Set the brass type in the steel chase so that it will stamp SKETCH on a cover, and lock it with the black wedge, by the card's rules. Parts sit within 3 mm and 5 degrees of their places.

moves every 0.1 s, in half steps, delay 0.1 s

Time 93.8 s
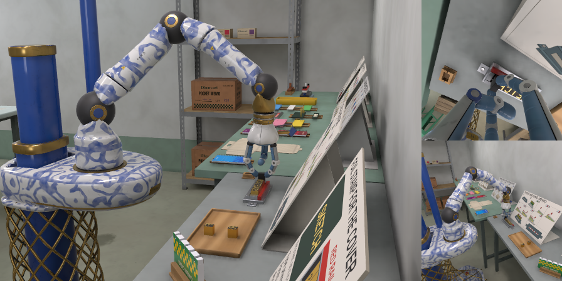C514 R535602586498600504471503404026t500528603i516508646m484508647e473498615

R500508500
hold
hold
hold
Ri510506500m492505500
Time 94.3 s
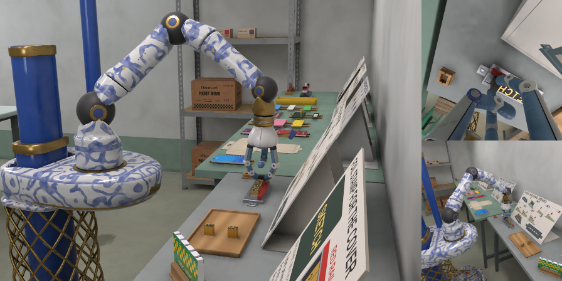C514 R535604586498600504471503404026t500528603i516508646m484508647e474499615

Ri509505498m490506499
Ri509505498
Ri505503500m494503500
Ri500500502m500500501
Ri497499503m503498501
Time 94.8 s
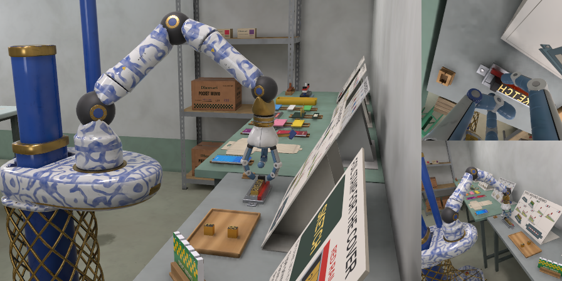C514 R535604586498600504471503404041t500528603i525514644m475514646e474499615

hold
hold
hold
R498490498
R498480496
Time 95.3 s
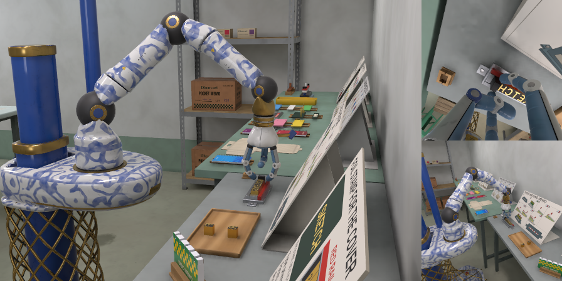C514 R535604586498600504471503404036t500528603i522513647m478512647e474499615

R498480494
R498488494
R498494496
hold
hold
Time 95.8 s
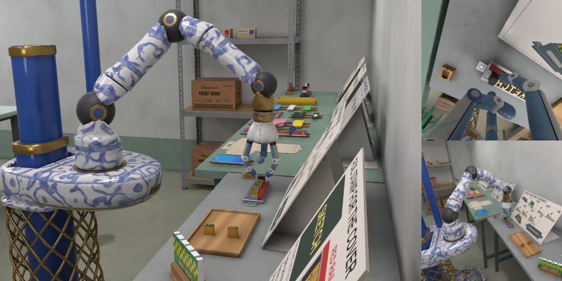C514 R534600585498600504471503404036t500528603i522512647m478512647e472497614

hold
Ri492495500m508496500
Ri491495501m509495501
Ri491495501m509495501
Ri490494499m510494499
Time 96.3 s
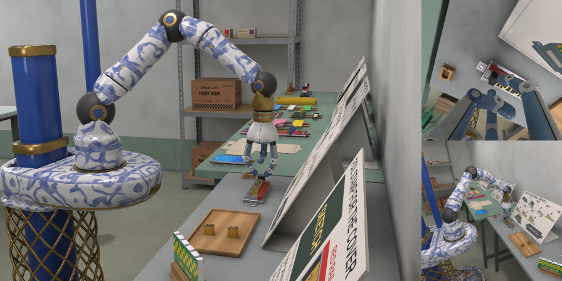C514 R534600585498600504471503404027t500528603i516509648m484509648e472497614

hold
hold
hold
hold
hold
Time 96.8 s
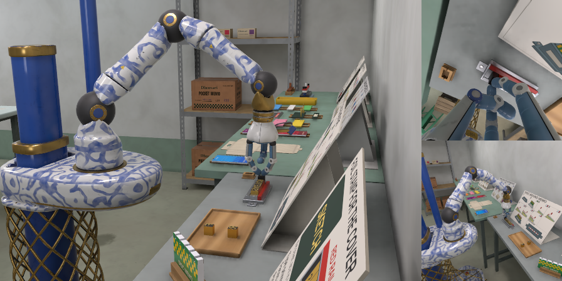C514 R534601585498600504471503404014t500528603i508504647m493504646e472497614

hold
R500504502
R500510504
R500512504
R500514502t500500498
R500518502i500501501m501501501
R500520502i500502502m502502501
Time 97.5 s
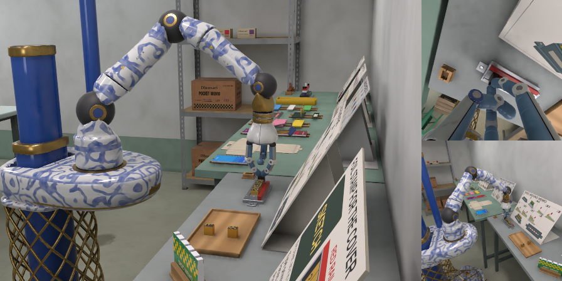C514 R534601585498600504471503404013t500528603i507503646m492503646e473498614

Ri500503503m502502502
R500518504m502503503
R500508504t500500501i500504503m503504502
R500496504
R500490502
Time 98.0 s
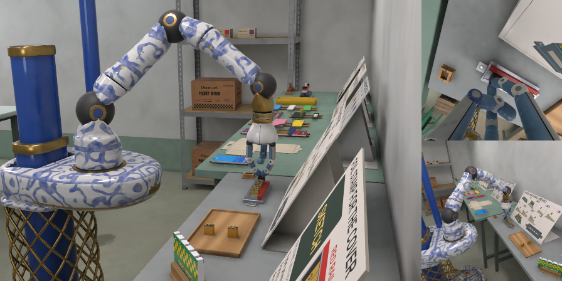C514 R534601585498600503471503404013t500528601i507504647m494504648e473497614

R500484498t500500501i500498498m499498498
R500486498
Rt500500499
Ri499500499
hold
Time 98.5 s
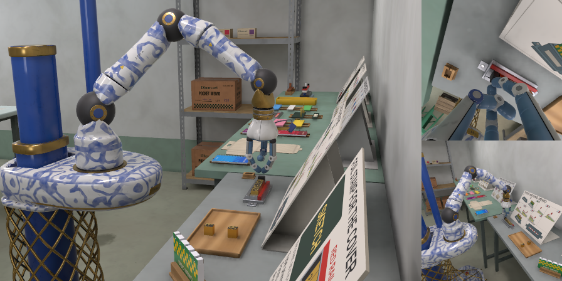C514 R534599586498600504471503404014t500528602i508504647m493504647e472496614

R498496500t500490522i501501500m499501500
R494484502t500463543i506503500m495504500
R488466503t500458540i510506500m490506500
R478448504t500461523i514508500m486508500
R465438507t500473508i515510500m484509500
